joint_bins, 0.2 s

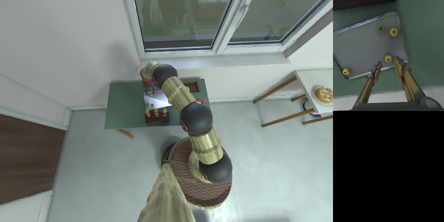R joints -40 56 29 56 0 39 32, 577 463 79, 1 0 -100, -15 99 0, 42. Torso joints 378. Base. Camera 35 209 1082, 35 6 -93, 18 -98 0

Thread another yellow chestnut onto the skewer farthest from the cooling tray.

128 130 128 127 128 127 128 81 128 128 128 128
